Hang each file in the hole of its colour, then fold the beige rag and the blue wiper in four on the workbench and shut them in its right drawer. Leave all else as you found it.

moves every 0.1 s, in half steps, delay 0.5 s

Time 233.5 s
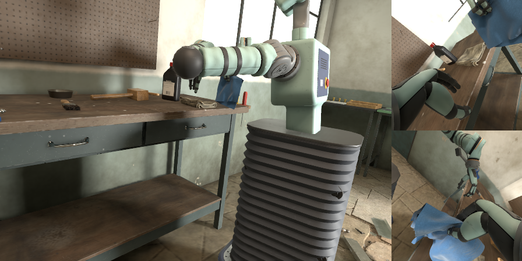C513 R549511586500600501422500438001t513531604i516545605m504545605e617487655 L507524548496599517529517406041t513487604i518434605m504434605e507497449

B497482507
B499491504
hold
hold
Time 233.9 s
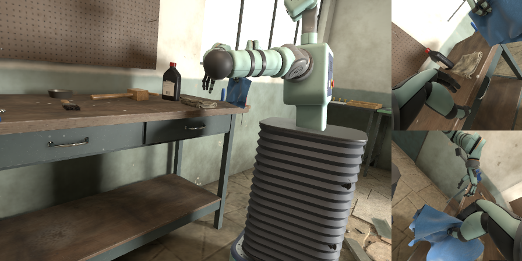C513 R562511600499600500425500433001t513531604i516545605m504545605e623487671 L522523559494599516534517407041t513487604i518434605m504434605e524497458

hold
hold
hold
hold
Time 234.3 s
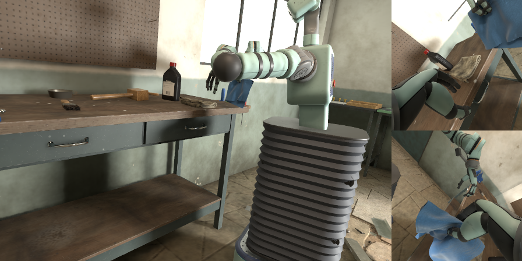C513 R564511604500600500427500432001t513531604i516545605m504545605e624487675 L525523563494599516536517408041t513487604i518434605m504434605e528497461

hold
hold
hold
hold
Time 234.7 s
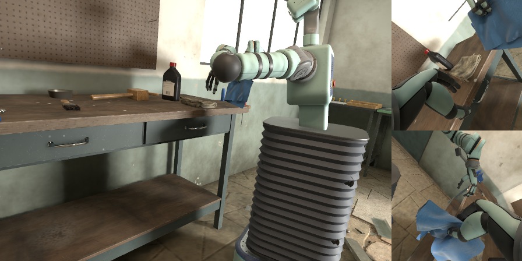C513 R563511603500600500427500432001t513531604i516545605m504545605e624487674 L525524561494599516536517408041t513487604i518434605m504434605e528497461

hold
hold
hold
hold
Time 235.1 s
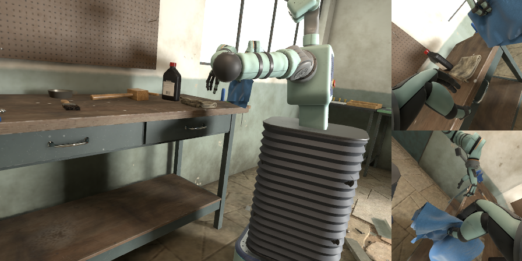C513 R564511603500600500427500432001t513531604i516545605m504545605e624487674 L525524562494599516535517408041t513487604i518434605m504434605e528497461

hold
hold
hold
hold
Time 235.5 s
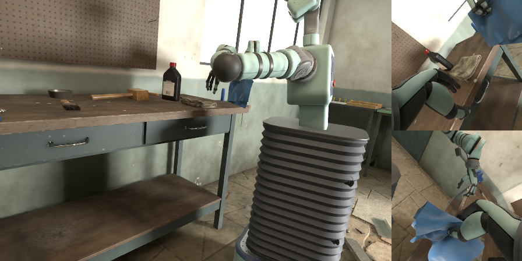C513 R564511603500600500427500432001t513531604i516545605m504545605e624487674 L525524562494599516535517408041t513487604i518434605m504434605e528497461

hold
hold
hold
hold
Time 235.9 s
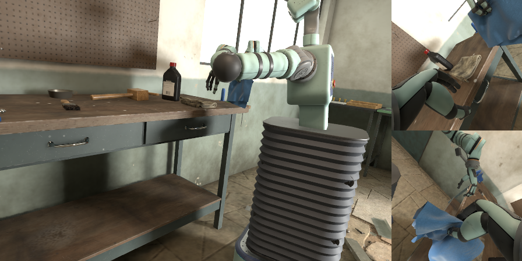C513 R564511603500600500427500432001t513531604i516545605m504545605e624487674 L525524562494599516535517408041t513487604i518434605m504434605e528497461

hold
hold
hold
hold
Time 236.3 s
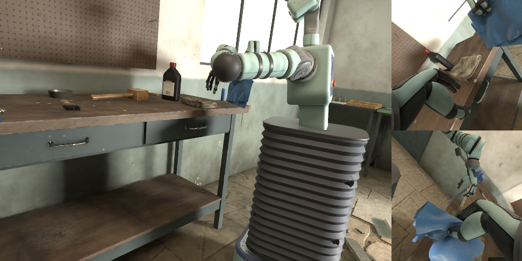C513 R564511603500600500427500432001t513531604i516545605m504545605e624487674 L525524562494599516535517408041t513487604i518434605m504434605e528497461

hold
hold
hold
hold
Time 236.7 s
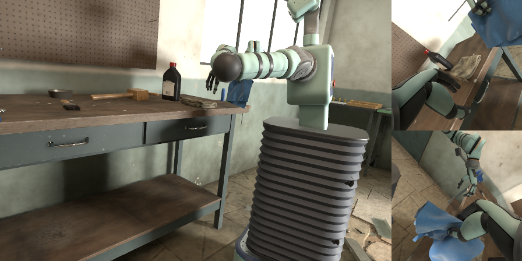C513 R564511603500600500427500432001t513531604i516545605m504545605e624487674 L525524562494599516535517408041t513487604i518434605m504434605e528497461

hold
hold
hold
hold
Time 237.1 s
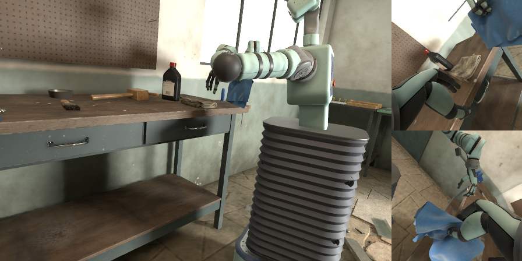C513 R564511603500600500427500432001t513531604i516545605m504545605e624487674 L525524562494599516535517408041t513487604i518434605m504434605e528497461

L504506499507504502500
L503520498515512503500
L503538495527520504500
L502552493537526509500
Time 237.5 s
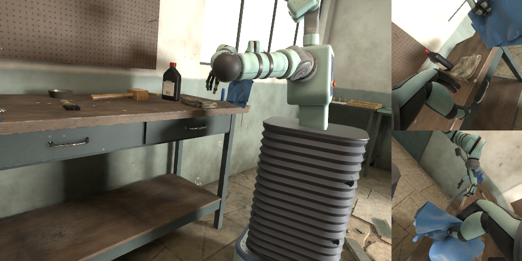C513 R564511603500600500427500432001t513531604i516545605m504545605e624487674 L525524562494599516535517408041t513487604i518434605m504434605e528497461

L504562492544530511500
L506564495546530510500
L504556502542518508500e530534484
L499550508536508507500e542584502
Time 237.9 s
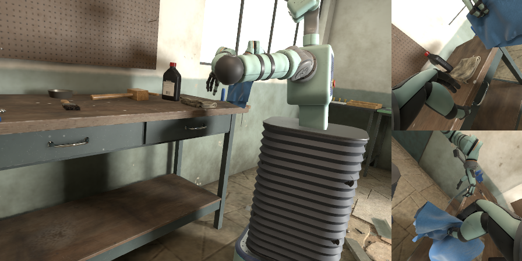C513 R564511604500600500427500432001t513531604i516545605m504545605e624487674 L525527562494597524529525408041t513487604i518434605m504434605e533503455

L502550512533506507500e579642522
L504558515539504507500e626686556
L505574516551502506500e655688599
L505584522557500504500
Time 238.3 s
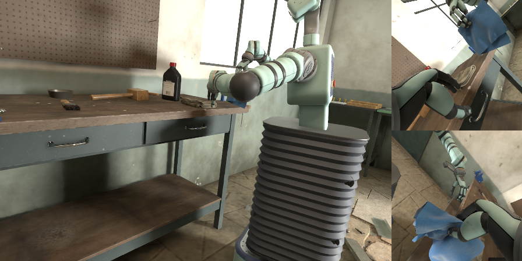C513 R564511603500600500427500432001t513531604i516545605m504545605e624487674 L526540561497583555508555417041t513487604i518434605m504434605e544512447

L504582530557498504500
L500574541552498505500e553558644
L495562552544500504500e507530635
L489548563532500502500e468506615
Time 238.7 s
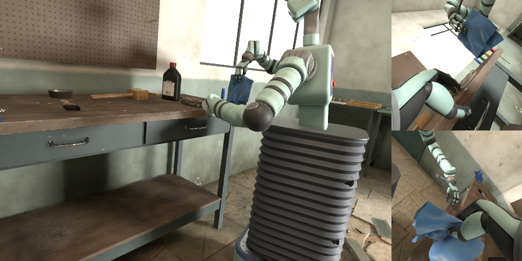C513 R564511603500600500427500432001t513531604i516545605m504545605e624487674 L525553564497564577503577436041t513487604i518434605m504434605e569548458

L481536566524500501500e450492604
L479522560516500500500e449484594
L481512553508500501500e454480577
L482504545e460480560
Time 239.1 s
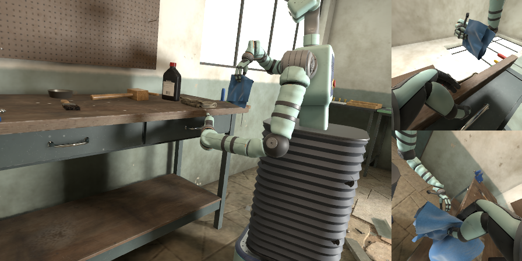C513 R564511604500600500427500432001t513531604i516545605m504545605e624487674 L525570572495527596501596473041t513487604i518434605m504434605e582563488

L483500536e467480549
L486496527e473482537
L491496517t500499500i500501500m500501500e479486525
L497498510t500495500i500505500m500505500
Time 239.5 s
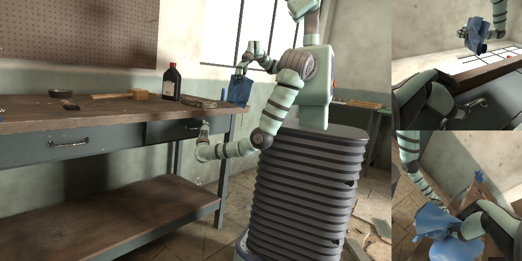C513 R564511604500600500427500432001t513531604i516545605m504545605e624487674 L520577586495509599500600491041t513487604i518434605m504434605e572560509

L500496503
Lt500495500i500505500m500505500
Lt500496500i500504500m500505500
Lt500496500i500504500m500505500
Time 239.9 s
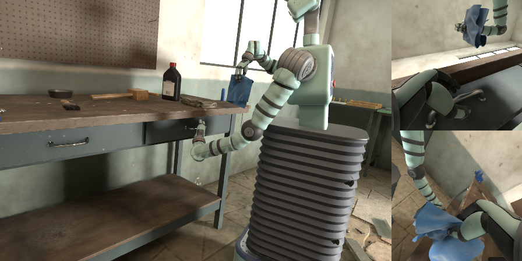C513 R564511604500600500427500432001t513531604i516545605m504545605e624487674 L516577593495508600500600492040t513487604i518434605m504434605e567556517

Lt500496500i500504500m500505500
Lt500496500i500504500m500505500
Lt500496500i500504500m500505500
Lt500496500i500504500m500505500
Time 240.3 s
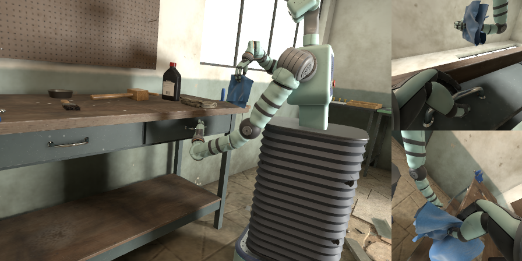C513 R564511604500600500427500432001t513531604i516545605m504545605e624487674 L516577594495509599500600491030t513483604i517440605m504439605e566556518

Lt500496500i500504500m500505500
Lt500495500i500504500m500505500
Lt499495500i500505500m500505500
Lt499495500i500505500m500505500
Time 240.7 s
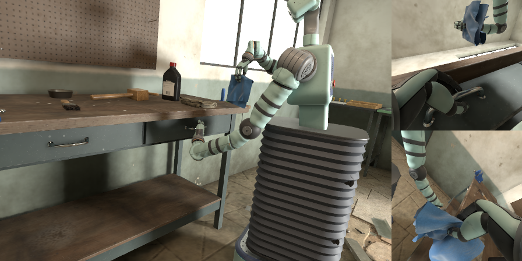C513 R564511604500600500427500432001t513531604i516545605m504545605e624487674 L516577594495509599500600491021t513478605i517444605m504446605e566556517

Lt500495500i500505500m500505500
Lt500495500i500505500m500505500
Lt500495500
Lt500497499i500502499m500501499
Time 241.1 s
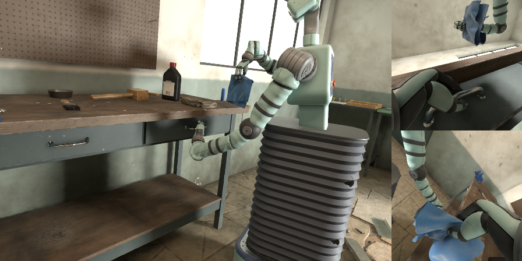C513 R564511604500600500427500432001t513531604i516545605m504545605e624487674 L516577594495509599500600491011t513473605i517449605m504451605e566556517

Lt501487495i499509496m500503498
Lt503477489i499516492m500506496
Lt504472484i499520489m500508495
Lt505472483i499520489m501507495
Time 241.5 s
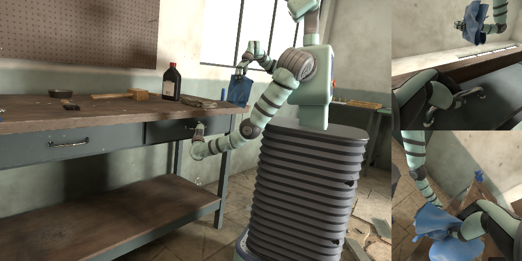C513 R564511604500600500427500432001t513531604i516545605m504545605e624487674 L516577594495509599500600491001t513469605i518453606m504457605e566556517

Li500519490
L510492490t504474485m501504498
L516492485
L526492474
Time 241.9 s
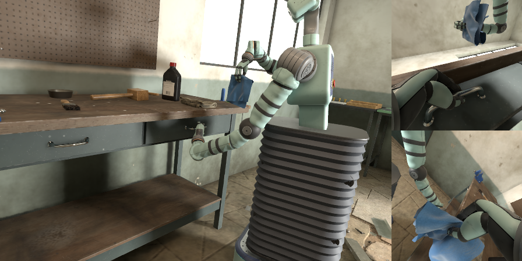C513 R564511604500600500427500432001t513531604i516545605m504545605e624487674 L516578594495509599500600491000t512466604i517455605m504460604e566556518

L539492462
L553492448498500501500
L564492436498500497500
L570494431495500494500
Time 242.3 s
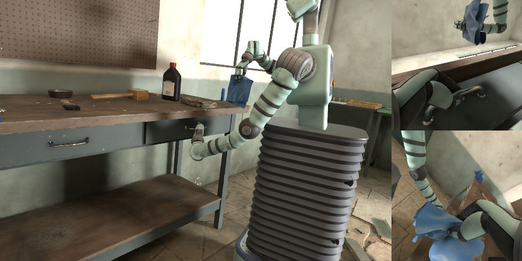C513 R563511604500600500427500432001t513531604i516545605m504545605e624487674 L516578594495509599501600491000t513464603i518456605m504464601e568557517

L574494429491502492500
L575492427488502489500
L575492427487502487500
L577494426487502487500
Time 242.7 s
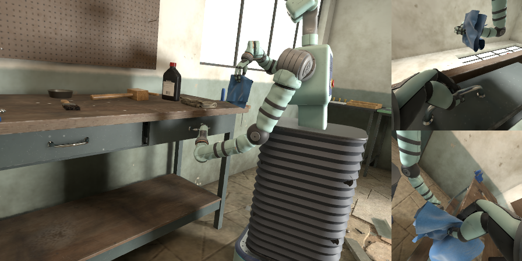C513 R563511604500600500427500432001t513531604i516545605m504545605e625487674 L524578587494510599501599490000t513464603i517456605m503464601e582563508

L577492426487500487500
L577492426487500487500
L575492430487502487500
L572492433488502489500
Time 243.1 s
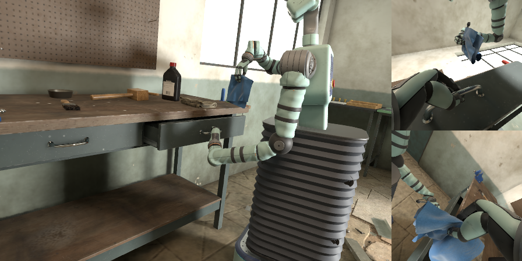C513 R563511604500600500427500432001t513531604i516545605m504545605e624487674 L538578572495518598510598482000t513464603i517456605m503464601e602564495

L569492435490502490500
L559492446492502493500
L548492457495502497500
L533492471
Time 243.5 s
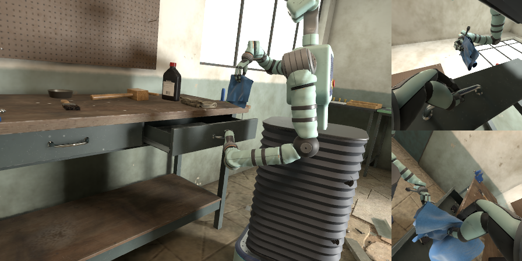C513 R563511604500600500427500432001t513531604i516545605m504545605e624487674 L553578557498529596520594472000t512463603i517457604m503464601e620559483

L522492483
L514492492
hold
L508492497
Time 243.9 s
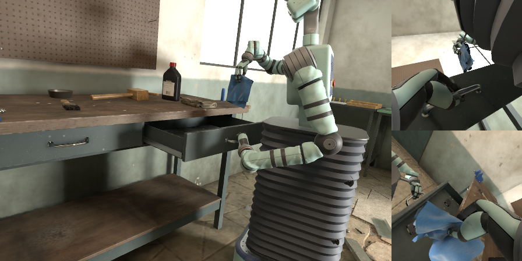C513 R564511603500600500427500432001t513531604i516545605m504545605e624487674 L566579545500535593526590466000t512463603i517457604m503464601e631552474

hold
hold
R494502489
R482510474
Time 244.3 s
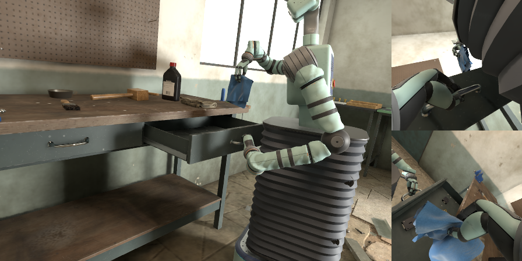C513 R563511604500600500427500432001t513531604i516545605m504545605e624487674 L568579542501536593527590465000t512463602i517457604m503464601e633551473

R465518456500502500500
R450526440
R441530432
R437532427500502503500
R437534427e426536436
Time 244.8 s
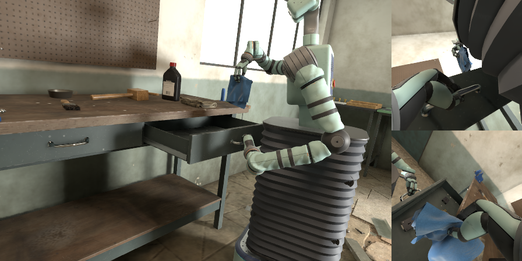C513 R561512601500600500427500432001t513531604i516545605m504545605e621488673 L569579542501536593527590465000t512463602i517457604m503464601e633551473

R440536430500502503500e435540434
R451548442
R465562456500502503500
R479578473
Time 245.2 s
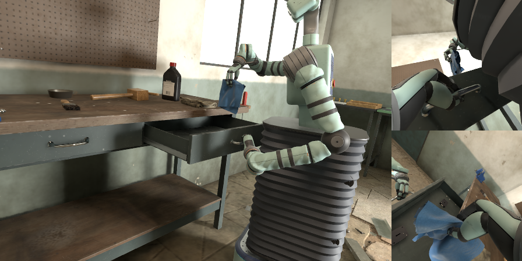C513 R547519587501600500426501433001t513531604i516545605m504545605e603492663 L569579542501536593527590465000t512463602i517457604m503464601e633551473

R493590488
R506590501498500504500
R517584512497500505500
R528574526495500507500
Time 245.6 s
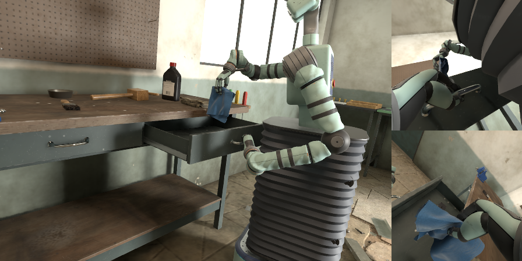C513 R536531574501600501425501434001t513531604i516545605m504545605e592501650 L569579542501536593527590465000t512463602i517457604m503464601e633551473

R540566537493500508500
R549558543492500509500
R553554547490500510500
R555550550490500510500
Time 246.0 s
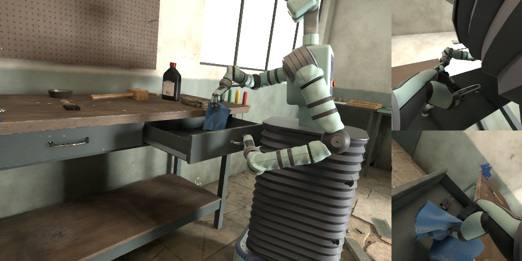C513 R535551574499600499425499434001t513531604i516545605m504545605e597515648 L569579542501536593527590465000t512463602i517457604m503464601e633551473

R555548553492500512500
R553546550490500513500
R549544545489500512500
R545542541490500510500
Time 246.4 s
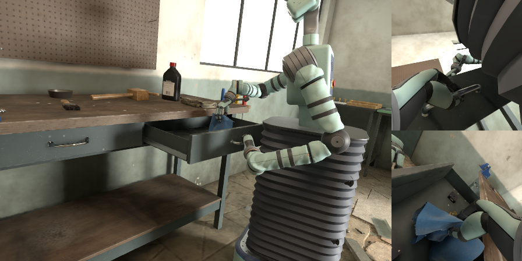C513 R543564581493600494425491434001t513531604i516545605m504545605e609524654 L569579542501536593527590465000t512463602i517457604m503464601e633551473

R540538537492500512500
R530528528492500509500i500487494
R521516517
R511506507498500501500
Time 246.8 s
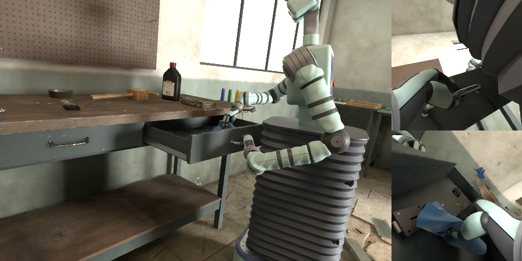C513 R555576593483597485427478436001t513532604i516545606m504545605e634532662 L569579542501536593527590465000t512463602i517457604m503464601e633551473

hold
R504496499
R504496499
hold
